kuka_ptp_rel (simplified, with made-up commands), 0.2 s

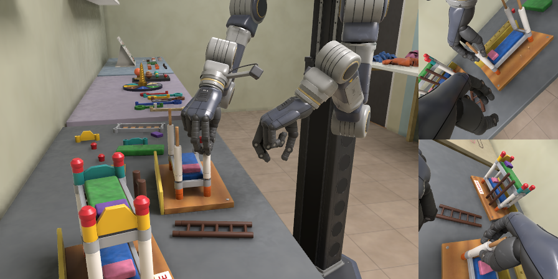R joints -16 33 -33 88 4 -81 22, 474 106 140, 1 1 -100, 88 48 1, 9, tips 15 33 124, 23 57 125, 6 58 125, -10 43 56, -22 42 51. L joints 36 -1 -13 124 32 -101 -48, 363 219 132, 0 0 -100, -81 59 0, 25, tips 15 -27 124, 23 -67 126, 7 -67 125, -10 -40 66, -21 -39 59. Torso joints 579. Base. Camera 929 761 426, -55 -78 -32, -82 58 -1

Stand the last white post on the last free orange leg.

R: PTP_REL {A1 0.00, A2 0.08, A3 0.06, A4 -0.10, A5 0.06, A6 0.01, A7 -0.06}
R: GRIP(0.0)
R: SET_thumb({thumb_x -0.3, thumb_y -14.4, thumb_z 5.1})
R: SET_index({index_x 1.5, index_y 7.3, index_z 2.4})
R: SET_middle({middle_x 0.1, middle_y 7.5, middle_z 3.4})
L: PTP_REL {A1 -0.01, A2 0.04, A3 -0.01, A4 -0.05, A5 0.00, A6 0.01, A7 0.02}
L: GRIP(25.3)
